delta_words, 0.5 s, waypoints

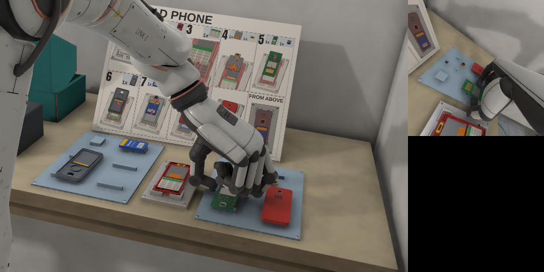R 93 480 780, 2 100 1, 97 -2 -26, 25, tips 24 34 155, 24 99 156, 8 62 105, -14 57 94, -30 56 85. Base. Camera 486, 4 42 91, 100 -10 0

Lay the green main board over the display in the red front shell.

R right 0 close 9t500505500i501493500m501500500l500500500 B500500500
